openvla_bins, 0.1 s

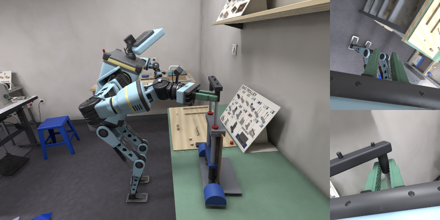R 172 -44 586, 86 20 -46, -50 39 -77, 17. L -41 -258 1750, 26 95 -17, 26 -25 -93, 23. Base. Camera 1403, -7 -91 -40

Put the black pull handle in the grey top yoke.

128 140 133 128 128 128 0 128 128 128 128 128 128 54 128 128 128
